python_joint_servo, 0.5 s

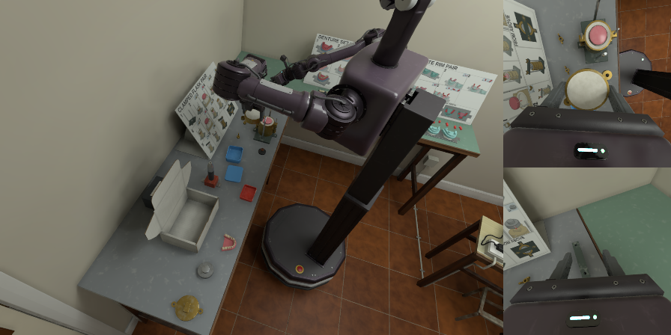R joints 63 62 -96 98 -9 -32 -84, 619 -283 157, 76 4 -65, 5 -100 0, 59. L joints 101 28 -116 103 -56 6 -96, 470 51 210, 4 -20 -98, -99 -17 0, 79. Torso joints 847. Base. Camera -90 845 1039, 35 -52 -78, -77 -64 8
right.servo_j([1.099, 1.086, -1.674, 1.706, -0.156, -0.565, -1.468])
right.gripper.move(0.059)
left.servo_j([1.770, 0.493, -2.020, 1.790, -0.979, 0.113, -1.675])
left.gripper.move(0.079)
torso.move(0.847)
base.move(0.000, 0.000, 0.000)

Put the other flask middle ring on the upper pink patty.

right.servo_j([1.099, 1.087, -1.674, 1.708, -0.156, -0.567, -1.468])
left.servo_j([1.733, 0.171, -1.953, 1.654, -0.994, 0.167, -1.731])
left.gripper.move(0.069)
